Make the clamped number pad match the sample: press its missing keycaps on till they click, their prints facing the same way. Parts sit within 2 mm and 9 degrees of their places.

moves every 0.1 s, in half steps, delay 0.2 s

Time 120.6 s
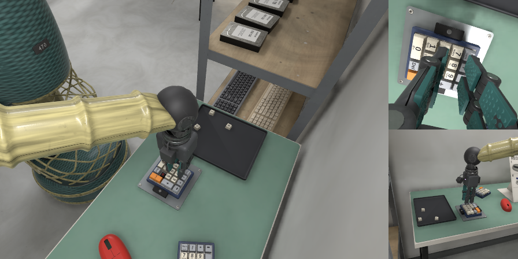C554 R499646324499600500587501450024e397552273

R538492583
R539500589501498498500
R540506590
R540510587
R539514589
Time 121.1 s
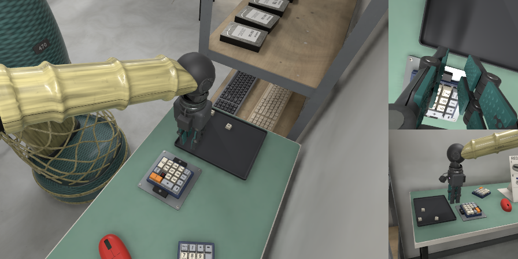C554 R508643345500600500587500452024e411549285

R537516587500498500500
R537522585
R534528575
R529530564501498498500
R520528547
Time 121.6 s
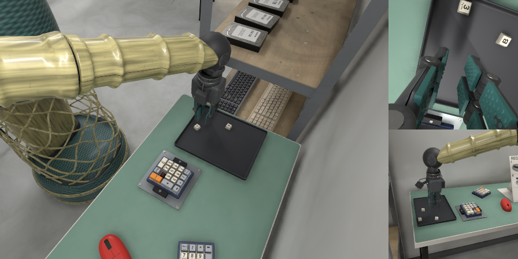C554 R519647369500600500588500453024e428551301

R512524531
R506514515
R502504504
hold
hold
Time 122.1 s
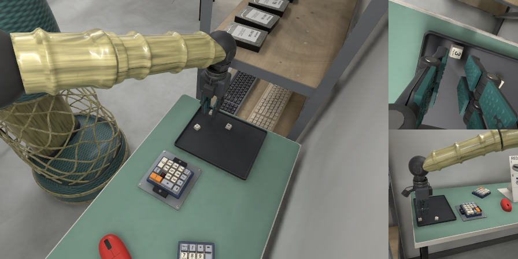C554 R524654380500600500588500453024e436556310

R499512502
R499524502
R499524502
R500518500
R500510500
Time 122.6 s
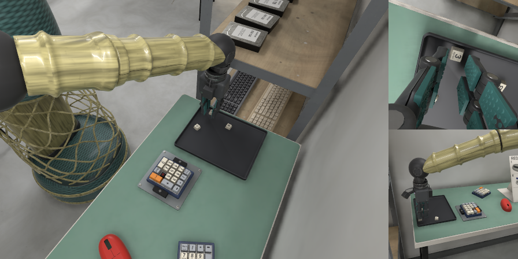C554 R524657381500600500588500453024e437557310

R500506500
hold
R500502500
R500500500500500500476
hold
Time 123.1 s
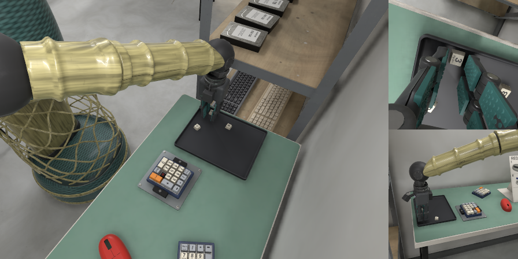C554 R524660380500600500588500453024e437558310

hold
hold
hold
R499492502
R499482502
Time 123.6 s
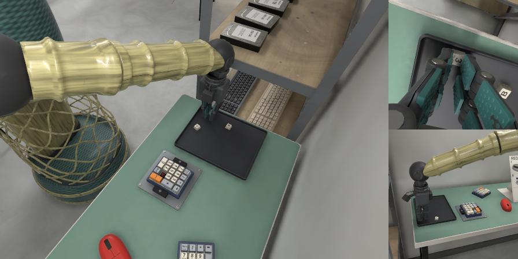C554 R524660380500600500588500453013e437559310

R500470500
R502464501
R502476501
R500492500
hold
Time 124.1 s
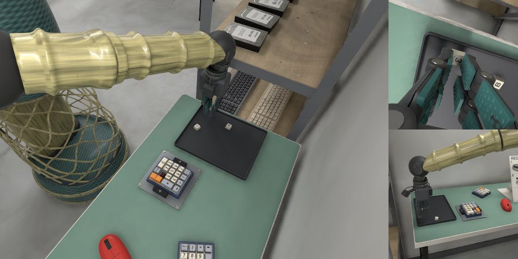C554 R524653381500600500588500453014e436556309

hold
R490488487
R480476470
R470466453502502501500
R461464439
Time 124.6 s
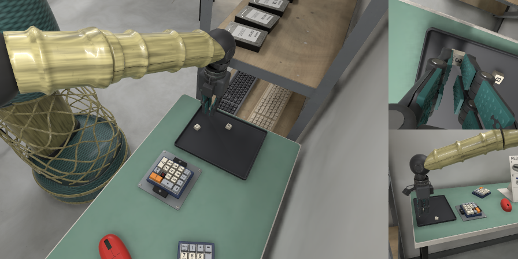C554 R523652378500600500588500453013e435555308

R453470425
R446476415
R444484411499502502500
R442492410
R442496410
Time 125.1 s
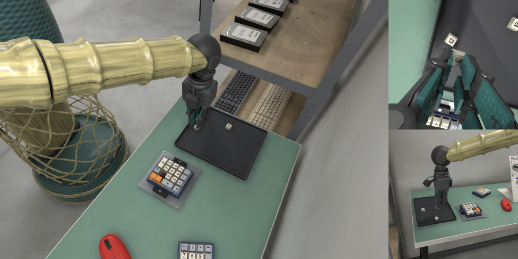C554 R510644359500600501588500452013e420549293

R442498410
R442502410499502502500
R444508411
R450516420
R457524431
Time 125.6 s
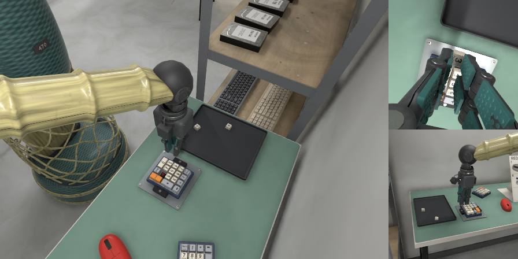C554 R494643334500600500587500451013e399549276

R468526449500502500500
R478524466
R489514484
hold
hold
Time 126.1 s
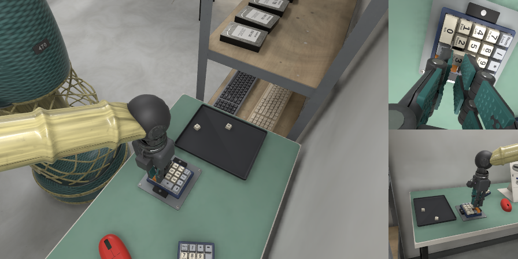C554 R485650319500600501587500450013e385553267

hold
hold
R500508500
R502518501
R502520501
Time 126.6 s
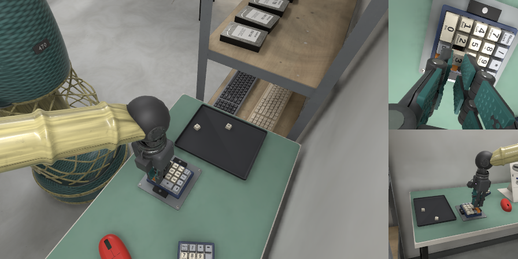C554 R485650319500600500587500450013e384553266

R500516500
R499512502
R499508502
hold
R500500500499500502510
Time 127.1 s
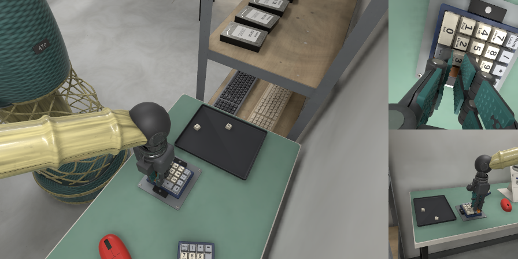C554 R485654319500600500587500450013e386555266

R500500500499500502508
hold
hold
hold
hold
